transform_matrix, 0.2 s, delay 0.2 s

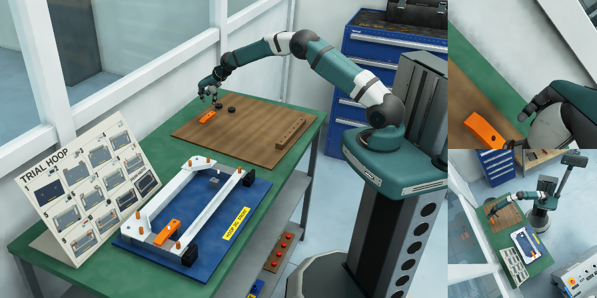R 442 -644 919, -11 -8 -99, 65 -76 -1, 20, tips 15 22 124, 15 71 126, 7 44 74. Base. Camera 896 926 1746, -27 -79 -55, -95 31 1
matrix: 0.754 0.648 -0.107 0.442 0.642 -0.762 -0.084 -0.644 -0.136 -0.006 -0.991 0.919; gripper: 0.020; thumb: 0.015 0.022 0.124; index: 0.015 0.071 0.126; middle: 0.007 0.044 0.074
base: 0.000 0.000 0.000

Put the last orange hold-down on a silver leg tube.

matrix: 0.754 0.649 -0.102 0.443 0.643 -0.761 -0.088 -0.648 -0.135 0.001 -0.991 0.919; index: 0.015 0.072 0.126
